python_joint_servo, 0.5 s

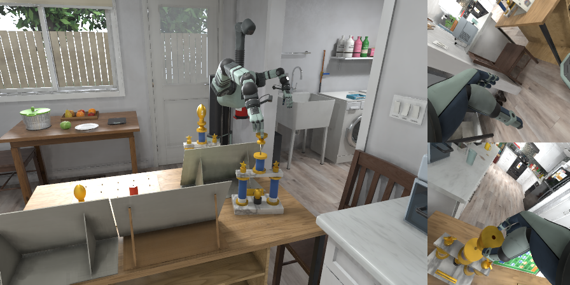R joints 133 37 -5 55 21 -28 -2, 604 -586 1142, 16 11 -98, 64 -77 1, 27, tips 13 11 105, 13 63 105, 5 38 53, -8 36 47. L joints 98 132 100 136 72 -27 -117, 217 400 1048, 1 1 -100, -77 64 0, 81, tips 13 10 103, 18 -89 104, 3 -90 105, -11 -90 102. Torso joints 811. Base. Camera 1177 -1547 1507, -62 71 -34, 75 66 1
right.servo_j([2.323, 0.639, -0.079, 0.956, 0.368, -0.482, -0.030])
right.gripper.move(0.027)
right.move_thumb(0.013, 0.011, 0.105)
right.move_index(0.013, 0.063, 0.105)
right.move_middle(0.005, 0.038, 0.053)
right.move_ring(-0.008, 0.036, 0.047)
left.servo_j([1.713, 2.307, 1.746, 2.371, 1.262, -0.478, -2.048])
left.gripper.move(0.081)
left.move_thumb(0.013, 0.010, 0.103)
left.move_index(0.018, -0.089, 0.104)
left.move_middle(0.003, -0.090, 0.105)
left.move_ring(-0.011, -0.090, 0.102)
torso.move(0.811)
base.move(0.000, 0.000, 0.000)

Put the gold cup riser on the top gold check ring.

right.servo_j([2.308, 0.647, -0.073, 0.967, 0.359, -0.459, -0.026])
right.gripper.move(0.012)
right.move_thumb(0.014, 0.027, 0.102)
right.move_index(0.014, 0.049, 0.102)
